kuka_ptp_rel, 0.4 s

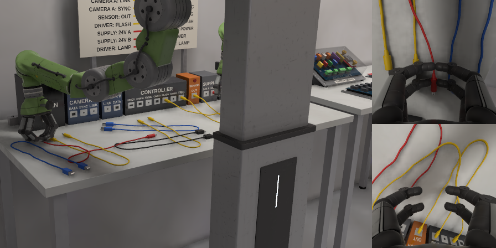R joints 23 -25 82 54 59 -145 -80, 439 -350 75, 0 0 -100, -42 91 0, 40, tips 18 -28 131, 18 28 130, -18 28 131, -18 -28 131. L joints 22 16 40 44 123 142 25, 514 385 3, -17 -3 -98, -22 97 1, 0, tips 19 8 130, 18 -5 130, -18 -12 131, -18 12 131. Torso joints 724. Base. Camera -963 904 551, 76 -57 -30, -60 -80 2

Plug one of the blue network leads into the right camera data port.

R: GRIP(40.8)
L: PTP_REL {A1 0.02, A2 0.17, A3 -0.27, A4 -0.02, A5 0.17, A6 -0.23, A7 0.15}
L: GRIP(0.1)
